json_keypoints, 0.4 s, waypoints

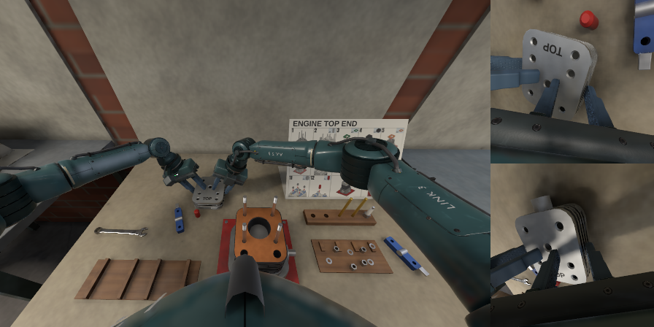R 520 92 45, 1 44 -90, -2 -90 -44, 41. L 523 180 45, 0 -44 -90, 1 90 -44, 40. Base. Head 0 41. Camera 114 0 527, 75 0 -66, 0 -100 0
{"right": {"points": [518.3, 39.2, 153.2, 520.2, 119.2, 58.7, 519.2, 64.8, 32.1]}, "left": {"points": [522.6, 233.0, 153.0, 523.0, 207.2, 32.1, 522.3, 153.5, 58.3]}, "base": [0.0, 0.0, 0.000], "head": [-0.001, 0.719]}

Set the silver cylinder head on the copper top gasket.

{"right": {"points": [518.5, 39.1, 152.7, 520.5, 116.8, 57.4, 519.6, 68.9, 33.5]}, "left": {"points": [522.3, 231.7, 153.0, 522.6, 203.2, 33.4, 522.0, 154.9, 57.0]}, "base": [-0.2, 0.0, 0.000]}
